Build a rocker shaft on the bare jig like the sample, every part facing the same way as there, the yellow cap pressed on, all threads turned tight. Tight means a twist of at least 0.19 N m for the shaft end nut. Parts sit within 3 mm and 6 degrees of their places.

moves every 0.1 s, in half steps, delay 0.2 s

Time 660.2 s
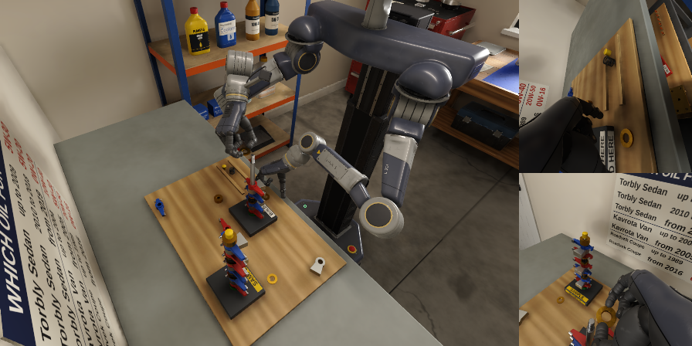C546 R493627389537588471439500421013t518527607i518565608m506544567r490542559l479541554e475638478 L510689410484591462592500462064t515508624i515401625m507457574r490460566l478461560e578643349

R516506499 Lt500491489i501512484
R506510502 Lt501489484i502510488
R502518501 Lt501490487i501503494
R502524501 Lt501493493i501502499
R502524501 Lt500497498i500503500
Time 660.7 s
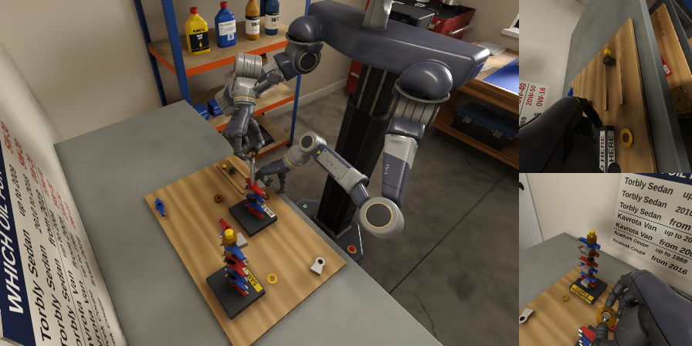C546 R498629389537588471439500421013t518527607i518565608m506544567r490542559l479541554e476639476 L510689410484591462592500462031t516486611i516424608m507457574r490460566l478461560e578643349

R502520501 Li500501500
R502516501 Lt500496499i500503499m500500499r500500499l500500499
R502510501 Lt500500499i500501500m500499500r500500499
Lt500498499i500503499m500500499
Lt500499500i500500501m500500501r500500501l501500500
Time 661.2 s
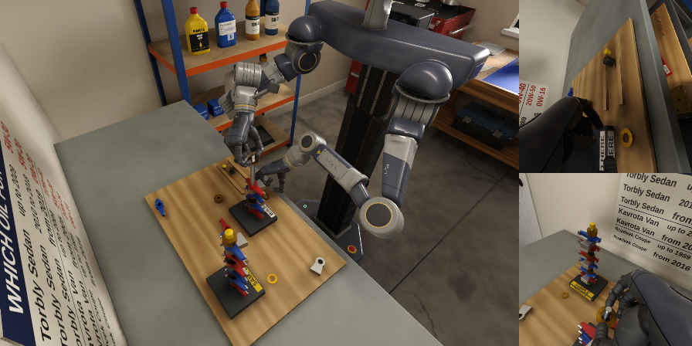C546 R498635389537588471439500421013t518527607i518565608m506544567r490542559l479541554e478644479 L510689410484591462592500462023t516480606i517427607m507457574r490460566l478461559e578643349

Lt500499500i500502500m499500500r499500500
Li500499501m500500501r500500501
Li500499500
R502500501
R502502501
R502504501
R502504501
R502504501
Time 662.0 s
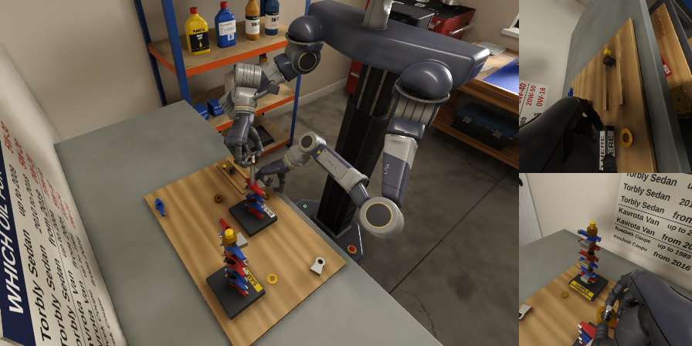C546 R498636389537588471439500421013t518527607i518565608m506544567r490542559l479541554e479645479 L510689410484591462592500462022t516479606i517427608m507457574r490460566l479461559e578643349

R502504501
hold
hold
hold
R503512500
R503528500
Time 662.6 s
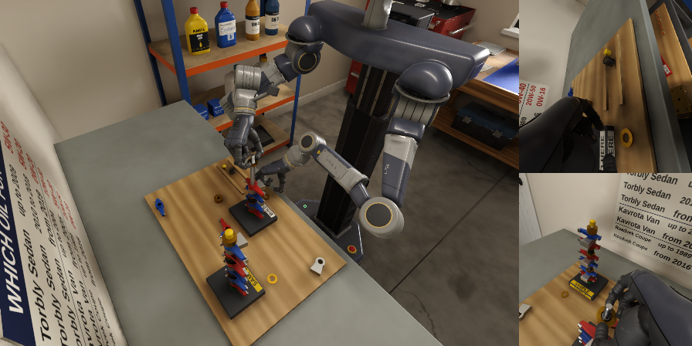C546 R497637389537588471439500421013t518527607i518565608m506544567r490542559l479541554e479646479 L510689410484591462592500462022t516479606i517427608m507457574r490460566l479461559e578643349

R502546501
R502558501
R502564501
R502562501
R502548501
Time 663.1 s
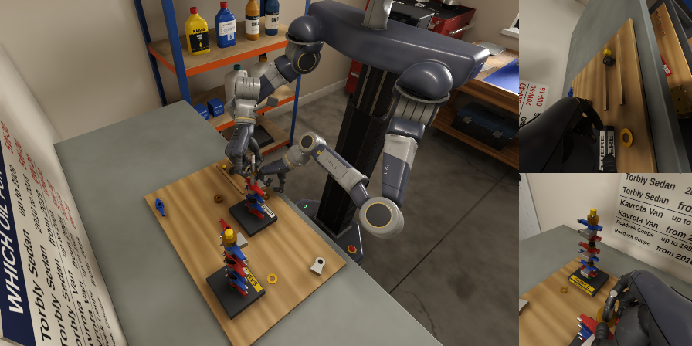C546 R498646388537588471439500421013t517527607i518565608m506544567r490542559l479541554e484652483 L510689410484591462592500462022t516479606i517427608m507457574r490460566l479461559e578643349

R503532502
R502516501e506504509
hold
hold
hold
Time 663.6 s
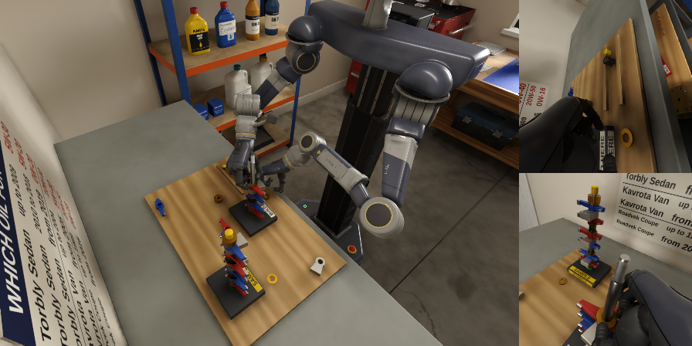C546 R498658388537588471439500421013t517527607i518565608m506544567r490542559l479541554e490659488 L510689410484591462592500462022t516479606i517427608m507457574r490460566l479461559e578643349

hold
Rt500501500i500497499r500500501
Rt500501500i500499500r500500501
Rt500499500i500501500r500500499
Rt500497500i500502500r500500499
Rt500496500i500504500
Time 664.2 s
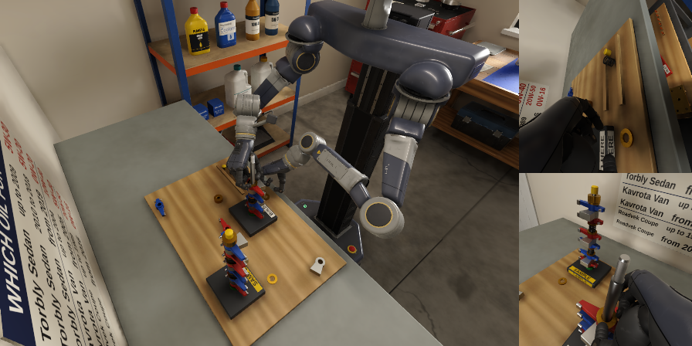C546 R498658388537588471439500421013t518527607i517565608m506544567r490542560l479541554e490659488 L510689410484591462592500462022t516479606i517427608m507457574r490460566l479461559e578643349

Rt499495500i499507500m500499503r500500502l500500502
Rm500499505l500499504
Rm500500505
R503498502m500500504r500500502l501499503
R502490501l500500501
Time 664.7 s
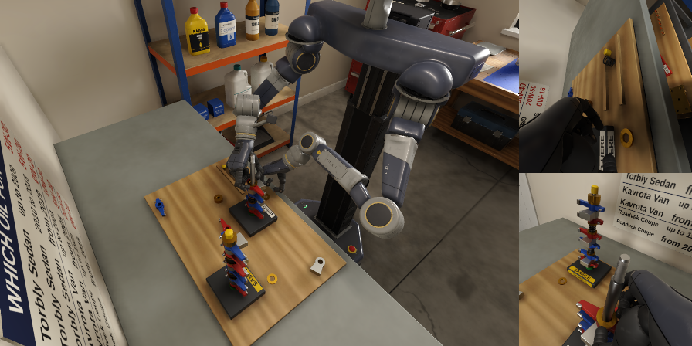C546 R498658388537588471439500421021t517521607i517572608m506543570r490542561l478540556e490659488 L510689410484591462592500462022t516479606i517427608m507457574r490460566l479461559e578643349

R500480503r500500502l500500501
R492478511500498500500r499500502
R481482523500494500500
R470490540500486500500l501499501
R464502555500476500500r500499501
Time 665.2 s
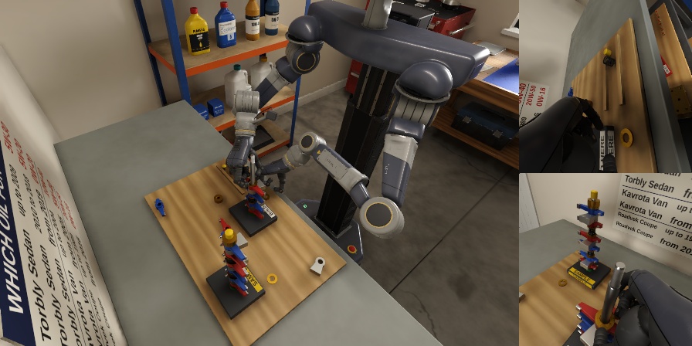C546 R496654390538588472440500420022t517521607i517573608m506543574r490542564l478540559e488657489 L510689410484591462592500462022t516479606i517427608m507457574r490460566l479461559e578643349

R460514565500468500500
R460524567500464500500
R464530565500464500500r500499501e509502542
R468534561500464500500e505498534
R470536557500464500500e502496524
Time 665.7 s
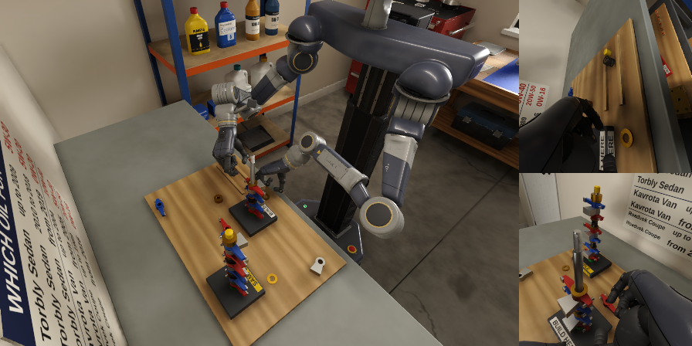C546 R487656404543588481460500408022t517521607i517573608m506543574r490541565l479539560e491659498 L510689410484591462592500462022t516479606i517427608m507457574r490460566l479461559e578643349

R472538559500464500500
R473538557502464501500
R473540557502464501500
R473544557500462500500
R473546560500464500500
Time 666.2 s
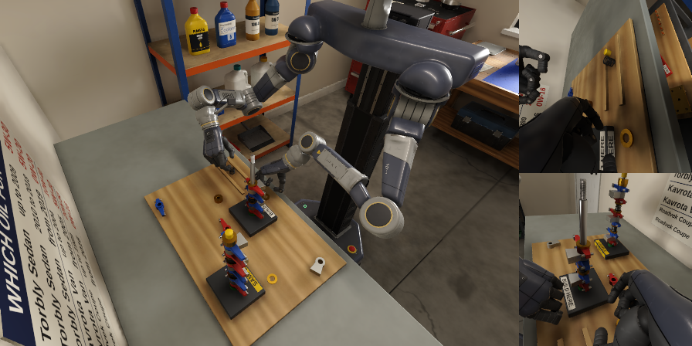C546 R478667421547588496492500400022t517521607i517573608m506543574r490540566l479539560e492658505 L510689410484591462592500462022t516479606i517427608m507457574r490460566l479461559e578643349

R474546558502466501500
R474546555500470503500
R480538545499478502500e488486509
R486528532500488500500
R493514517
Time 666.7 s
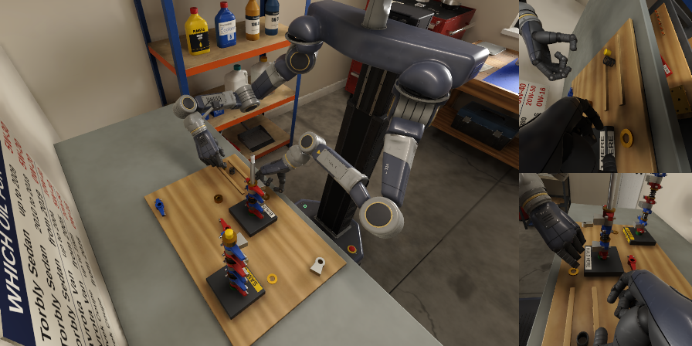C546 R469681438546588512526499404022t517521607i517573608m506543574r490540566l479539560e489655508 L510689410484591462592500462022t516479606i517427608m507457574r490460566l479461559e578643349

R501504506502498501500
hold
R503498500
hold
Rt500498503i499503505
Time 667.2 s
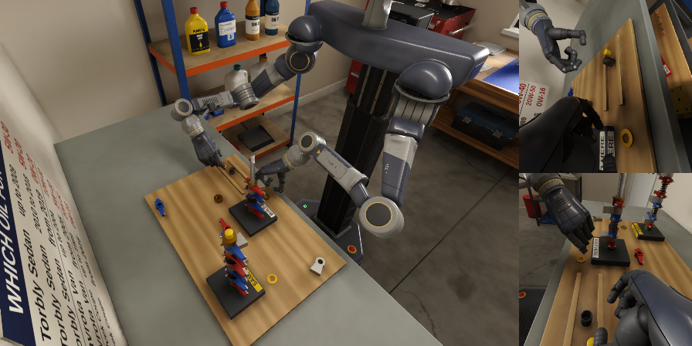C546 R467684442545588514530500405022t517521607i517573608m506543574r490540566l479539560e489654509 L510689410484591462592500462022t516479606i517427608m507457574r490460566l479461559e578643349

Rt501490513i498513514
Rt500479517i498525516
Rt499472512i500527509
Rt501479504
Rt499488499
hold
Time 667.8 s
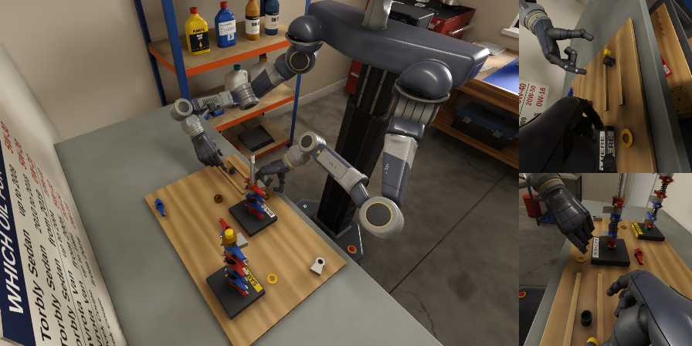C546 R467683441545588514530500405056t517500624i514599625m506543574r490540566l479539560e489654509 L510689410484591462592500462022t516479606i517427608m507457574r490460566l479461559e578643349

Rt498498499i500502499
Rt499504501i500496501
R503502500t499512501i500488501
R506504499t500516501i500489500
R508504499
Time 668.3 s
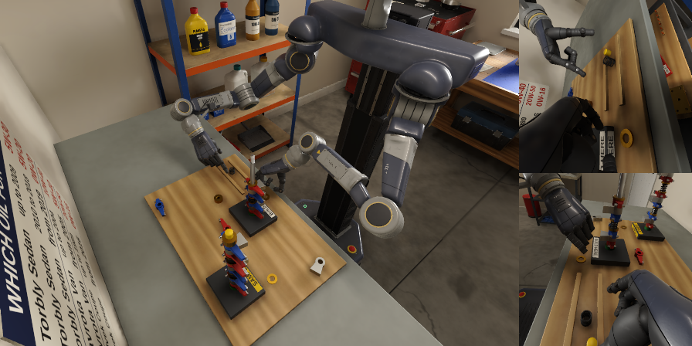C546 R467684441545588514530500405062t515493624i515597626m506543574r490540566l479539560e489654509 L510689410484591462592500462022t516479606i517427608m507457574r490460566l479461559e578643349

R508502499t500511500i500492499
R507504500t500513500i500488500
R506504499t500513500i500488500
R506504499t500511500i500488500
R507504500t500507500i500495500
